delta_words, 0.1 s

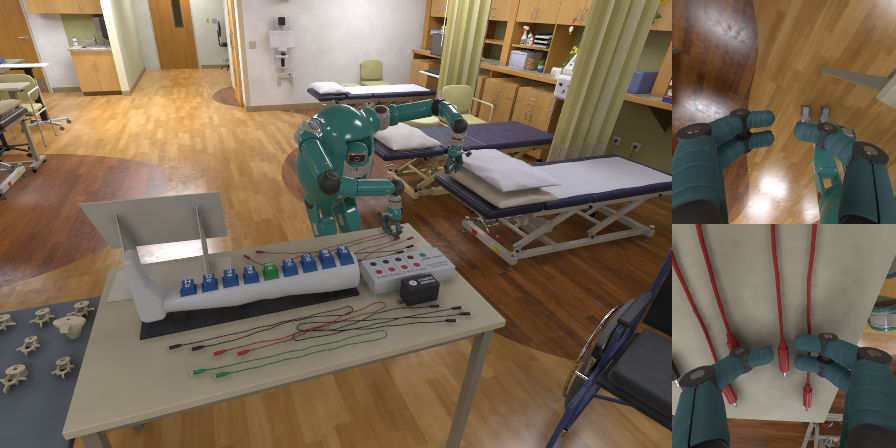R 269 909 1531, 0 100 1, -46 -1 89, 19, tips 0 -19 129, 12 17 131, -12 17 131. L 586 716 1811, 0 100 0, -74 0 -67, 18, tips 0 18 129, 12 -17 131, -12 -17 131. Base. Camera 912, 1 49 87, 100 -2 0

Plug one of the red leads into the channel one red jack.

R left 1 down 3 tipaway 0 close 1t500500500i500499500m500499500 L right 0 open 1t500500500i500500500m500500500
